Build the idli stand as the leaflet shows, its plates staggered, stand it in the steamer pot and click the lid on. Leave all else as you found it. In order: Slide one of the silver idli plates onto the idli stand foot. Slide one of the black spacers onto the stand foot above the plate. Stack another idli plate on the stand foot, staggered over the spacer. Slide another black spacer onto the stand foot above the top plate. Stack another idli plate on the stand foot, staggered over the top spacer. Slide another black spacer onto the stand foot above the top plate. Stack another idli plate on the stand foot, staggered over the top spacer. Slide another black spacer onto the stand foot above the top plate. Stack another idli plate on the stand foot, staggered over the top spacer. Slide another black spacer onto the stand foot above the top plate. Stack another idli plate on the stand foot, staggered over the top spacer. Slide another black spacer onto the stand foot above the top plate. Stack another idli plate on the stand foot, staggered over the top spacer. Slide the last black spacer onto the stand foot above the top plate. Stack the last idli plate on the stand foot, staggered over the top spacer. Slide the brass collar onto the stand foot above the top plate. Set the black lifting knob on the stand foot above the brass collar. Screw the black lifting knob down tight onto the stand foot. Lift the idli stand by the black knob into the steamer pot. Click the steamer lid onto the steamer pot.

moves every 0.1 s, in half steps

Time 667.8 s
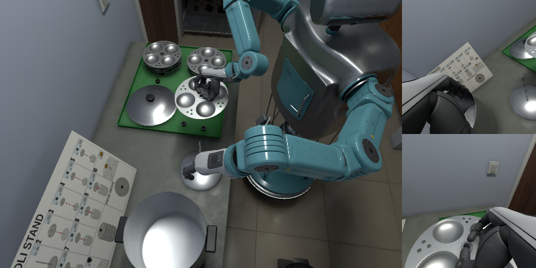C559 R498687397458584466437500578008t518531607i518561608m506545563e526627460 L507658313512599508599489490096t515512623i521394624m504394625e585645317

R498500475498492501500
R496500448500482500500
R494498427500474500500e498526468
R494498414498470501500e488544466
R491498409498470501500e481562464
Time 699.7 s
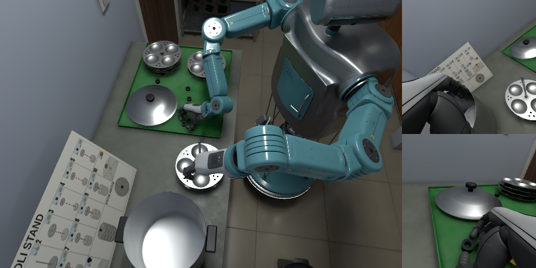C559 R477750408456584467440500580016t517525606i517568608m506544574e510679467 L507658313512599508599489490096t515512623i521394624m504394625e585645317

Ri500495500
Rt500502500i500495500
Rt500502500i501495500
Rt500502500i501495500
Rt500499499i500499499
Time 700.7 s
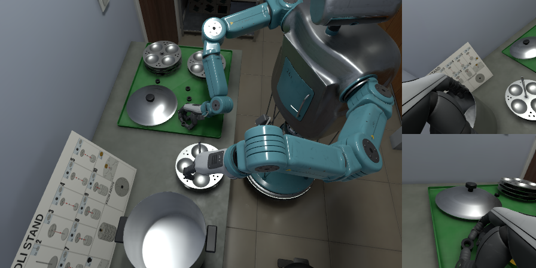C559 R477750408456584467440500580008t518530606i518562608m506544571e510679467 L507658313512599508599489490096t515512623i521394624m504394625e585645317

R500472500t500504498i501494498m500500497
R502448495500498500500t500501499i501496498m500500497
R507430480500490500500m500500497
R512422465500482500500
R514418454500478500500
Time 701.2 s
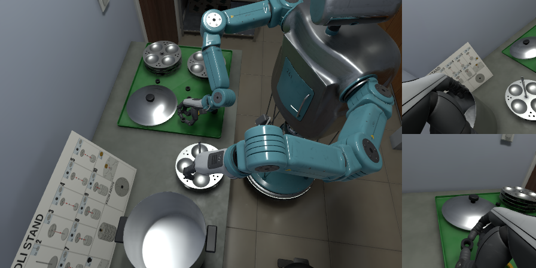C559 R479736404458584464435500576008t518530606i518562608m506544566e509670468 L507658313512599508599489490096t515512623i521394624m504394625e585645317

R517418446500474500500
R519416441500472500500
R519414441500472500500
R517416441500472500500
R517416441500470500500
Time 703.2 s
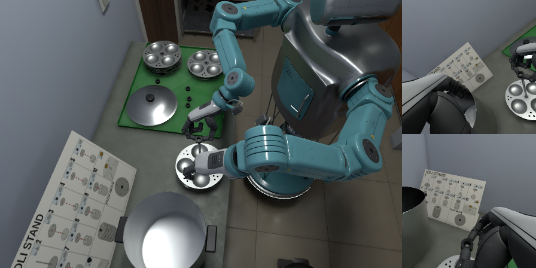C559 R496691354492584446401500515009t518530607i518562608m506545564e519652450 L507658313512599508599489490096t515512623i521394624m504394625e585645317

R500518504
R501524502e494522500
R500528500e492536497
R500532500
R500540500
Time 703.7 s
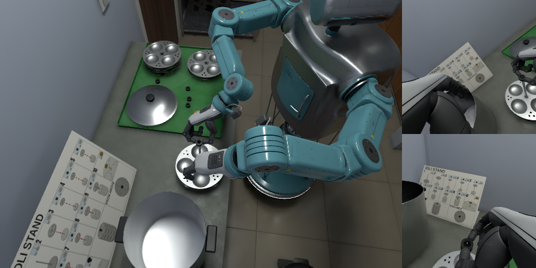C559 R496697355492584446401500515009t518530607i518562608m506545566e517658450 L507658313512599508599489490096t515512623i521394624m504394625e585645317

R500552500
R500570500e494558500
R500584500e496570500
R498594501e499566498
R500596500e504572499
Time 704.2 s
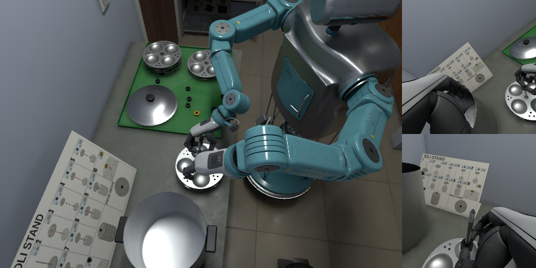C559 R496716355492584446401500515009t518530607i518562608m506545566e517671450 L507658313512599508599489490096t515512623i521394624m504394625e585645317

R500590500e506570500
R500582500
R500566500
R500548500
R500526500
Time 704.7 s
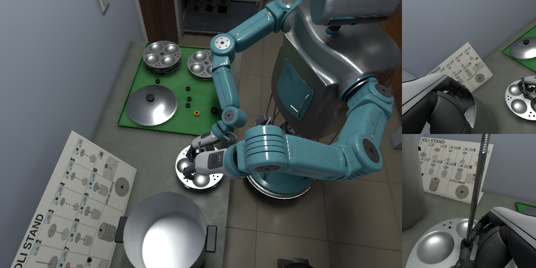C559 R496736355492584446401500515009t518530607i518562608m506545566e518684449 L507658313512599508599489490096t515512623i521394624m504394625e585645317

hold
hold
hold
Rt499501499i500497499
Rt500501500i500499500
Rt500499500i500501500
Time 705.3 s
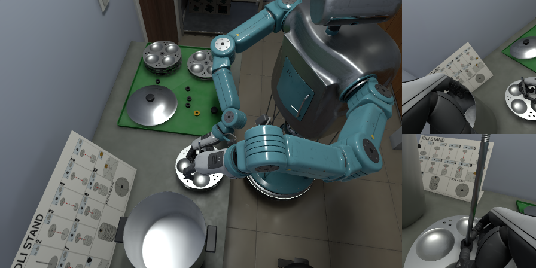C559 R496737355492584446401500515009t518530607i518562608m506545566e519685449 L507658313512599508599489490096t515512623i521394624m504394625e585645317

Rt500498500
Rt500497500i500502500
Rt500497500i500503500
Rt499496500i499505500m500500501
Rt499498500m500499505
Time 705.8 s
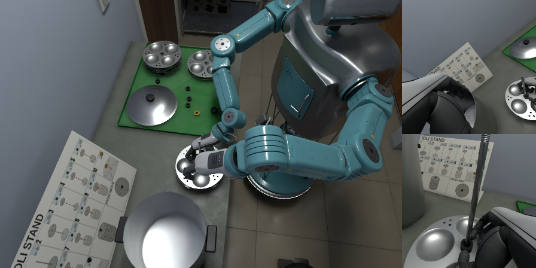C559 R496737355492584446401500515016t518525607i517567608m506545566e519685449 L507658313512599508599489490096t515512623i521394624m504394625e585645317

Rm500500506
Rm500500505
Rt500501499m500500504
R500498500
R501496504
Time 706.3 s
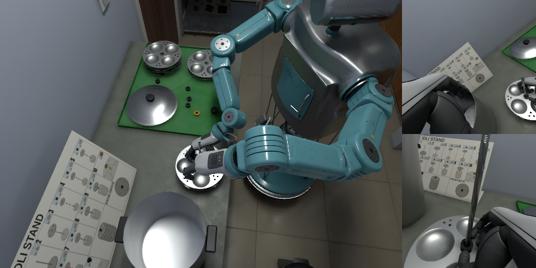C559 R496737355492584446401500515016t517525606i517568608m506544574e519685449 L507658313512599508599489490096t515512623i521394624m504394625e585645317

R504488526e486504525
R508478551500504500500e476502546
R511468569500516500500
R513462575500528500500
R516466578500536500500
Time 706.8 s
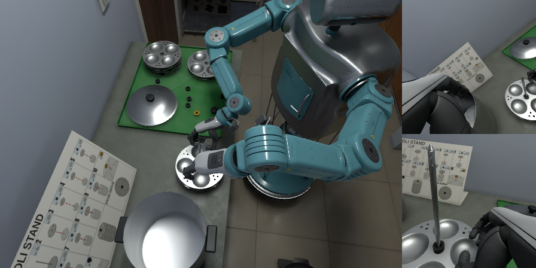C559 R498729371484583447404500529016t517526606i517568608m506544574e514684458 L507658313512599508599489490096t515512623i521394624m504394625e585645317

R517476579501540497500e488468518
R514486583501540497500e488452513
R515494585502540499500e490440508
R516498588502540499500e494442507
R514498589502540499500e498444505
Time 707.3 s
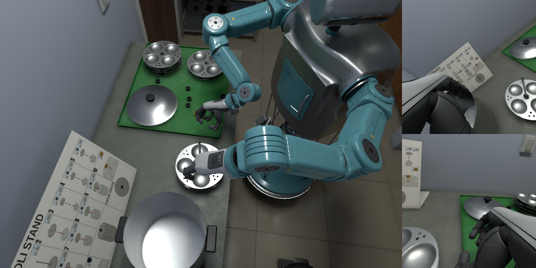C559 R501726393467584456420501560016t517526606i517568608m506544574e511672462 L507658313512599508599489490096t515512623i521394624m504394625e585645317

R513498587502542499500e500444504
R513498587502542499500e501444504
R513498587502540499500e504442505
R513498587502540499500e504450509
R513498587502542499500e506456509
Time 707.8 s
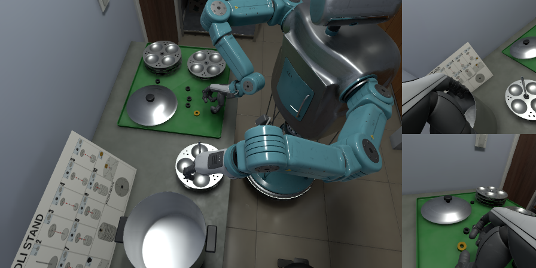C559 R504726417454584470447501585016t517526606i517568608m506544574e511658465 L507658313512599508599489490096t515512623i521394624m504394625e585645317

R513498587502542499500e503462514
R511498586502542499500e504466516
R511498586502542499500e498480527
R513498587502540499500e502468525
R513500587502540499500e507458523
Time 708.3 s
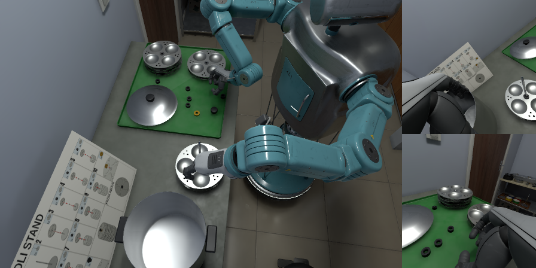C559 R507725441447584489480500598016t517526606i517568608m506544574e511650471 L507658313512599508599489490096t515512623i521394624m504394625e585645317

R511498586500540500500e506466530
R513498585500540500500e498484544
R511498586502540499500
R510498584502540499500
R510498584500540500500
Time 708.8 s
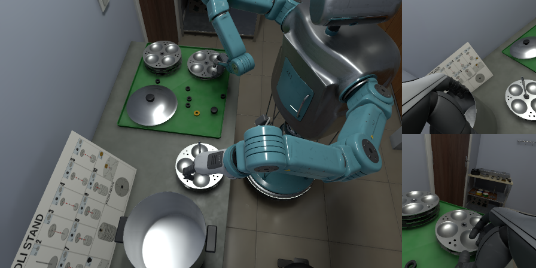C559 R510725464446584509517501599016t517526606i517568608m506544574e511645483 L507658313512599508599489490096t515512623i521394624m504394625e585645317

R512502584500540500500
R510514578502540499500
R509528570502538499500
R506534558500532500500e497532553
R505530545500524500500
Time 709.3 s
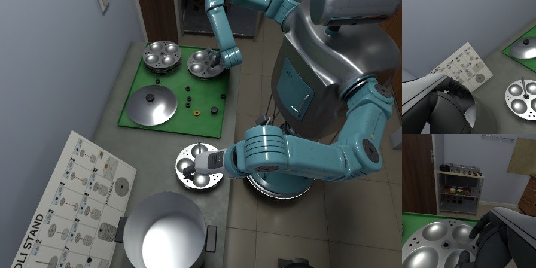C559 R513730484452584526548500588016t517526606i517568608m506544574e510650500 L507658313512599508599489490096t515512623i521394624m504394625e585645317

R504518526500514500500
hold
hold
R499500498
hold
hold
